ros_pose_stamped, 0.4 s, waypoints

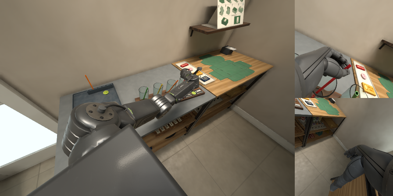R 388 -391 1209, 0 0 -100, 100 0 0, 81, tips 13 -10 103, 18 89 104, 3 90 105, -11 90 102, -24 88 86. L 775 364 1057, 94 15 -32, 16 -99 2, 5, tips 13 -30 105, 21 -47 106, 6 -48 106, -8 -35 51, -18 -33 46. Base. Head 50 48. Camera 105 59 1485, 43 51 -74, 76 -64 0
right_pose: {position: {x: 0.3879, y: -0.3909, z: 1.2092}, orientation: {x: -0.707, y: -0.707, z: 0.000, w: 0.001}}
right_gripper: {position: 0.0806}
right_thumb: {thumb_x: 0.0125, thumb_y: -0.0104, thumb_z: 0.1033}
right_index: {index_x: 0.0177, index_y: 0.0890, index_z: 0.1043}
right_middle: {middle_x: 0.0033, middle_y: 0.0896, middle_z: 0.1053}
right_ring: {ring_x: -0.0105, ring_y: 0.0899, ring_z: 0.1022}
right_little: {little_x: -0.0237, little_y: 0.0878, little_z: 0.0858}
left_pose: {position: {x: 0.7745, y: 0.3642, z: 1.0571}, orientation: {x: -0.809, y: -0.072, z: -0.582, w: 0.040}}
left_gripper: {position: 0.0052}
left_thumb: {thumb_x: 0.0125, thumb_y: -0.0296, thumb_z: 0.1049}
left_index: {index_x: 0.0206, index_y: -0.0472, index_z: 0.1056}
left_middle: {middle_x: 0.0057, middle_y: -0.0475, middle_z: 0.1056}
left_ring: {ring_x: -0.0085, ring_y: -0.0350, ring_z: 0.0510}
left_little: {little_x: -0.0182, little_y: -0.0332, little_z: 0.0464}
base: {forward: 0.0000, left: 0.0000, turn_left: 0.000}
head: {pan: 0.870, tilt: 0.839}

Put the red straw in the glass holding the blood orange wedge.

right_pose: {position: {x: 0.3878, y: -0.3909, z: 1.2093}, orientation: {x: -0.707, y: -0.707, z: 0.000, w: 0.001}}
left_pose: {position: {x: 0.7741, y: 0.3636, z: 1.0378}, orientation: {x: -0.819, y: -0.072, z: -0.567, w: 0.041}}
left_gripper: {position: 0.0136}
left_thumb: {thumb_x: 0.0125, thumb_y: -0.0244, thumb_z: 0.1048}
left_index: {index_x: 0.0205, index_y: -0.0534, index_z: 0.1054}
left_middle: {middle_x: 0.0057, middle_y: -0.0537, middle_z: 0.1055}
left_ring: {ring_x: -0.0086, ring_y: -0.0347, ring_z: 0.0512}
left_little: {little_x: -0.0180, little_y: -0.0331, little_z: 0.0464}
base: {forward: 0.0001, left: 0.0000, turn_left: 0.000}
